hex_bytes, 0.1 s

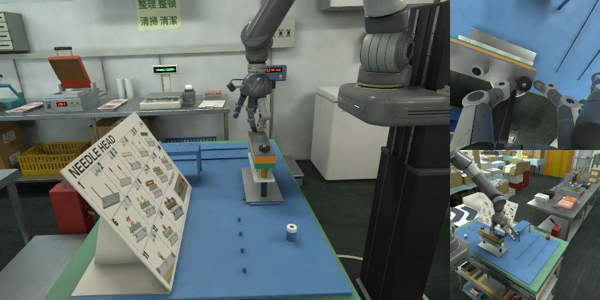R 99 269 940, 0 100 0, -31 0 95, 35, tips 0 -30 176, 30 124 157, 0 28 178, -30 123 159. Base. Camera 458, -1 35 94, 100 3 0

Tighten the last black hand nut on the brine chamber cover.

8017FD7F47FF7F6573C53800800800800800800800800800800800800800800800
